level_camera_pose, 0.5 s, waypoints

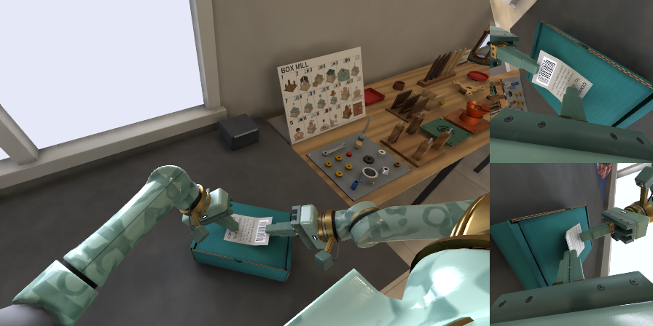R 65 529 282, -84 50 21, -49 -87 10, 0. L -29 541 300, 57 82 3, -82 57 -4, 0. Base. Head -32 46. Camera 630, 0 72 69, 100 0 0
R516632320416550521451413510000 L493635325557582503418557496000 B500500500 E500500

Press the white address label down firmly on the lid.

R523630319418553520448415511018 L493637325557582502418557496000
